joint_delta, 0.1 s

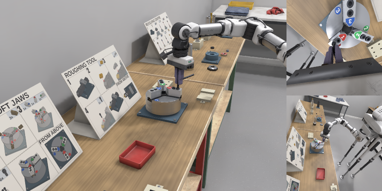R joints 50 101 -85 100 -78 93 -14, 747 11 161, 0 0 -100, 91 -42 0, 8. Torso joints 626. Base. Camera 378 1203 688, 37 -82 -43, -91 -41 -1

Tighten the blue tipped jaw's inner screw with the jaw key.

R500500497501500497525492 B500500500
